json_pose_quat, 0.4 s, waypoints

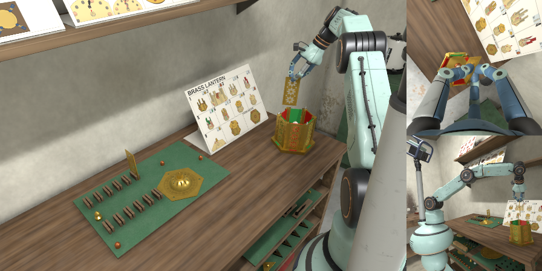R 472 -496 1112, 40 27 -87, 55 -84 -1, 0, tips 0 -8 146, 5 4 146, -5 4 146. Base. Camera -61 488 1587, 61 -55 -57, -69 -72 -5
{"arm": {"position": [0.472, -0.496, 1.112], "rotation": [0.076, -0.928, -0.276, -0.239], "gripper": 0.000, "thumb": [0.000, -0.008, 0.146], "index": [0.005, 0.004, 0.146], "middle": [-0.005, 0.004, 0.146]}, "base": [0.000, 0.000, 0.000]}

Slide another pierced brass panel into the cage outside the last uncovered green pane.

{"arm": {"gripper": 0.021, "thumb": [0.000, 0.011, 0.133], "index": [-0.019, -0.011, 0.126], "middle": [0.018, -0.011, 0.126]}, "base": [0.001, -0.019, 0.000]}
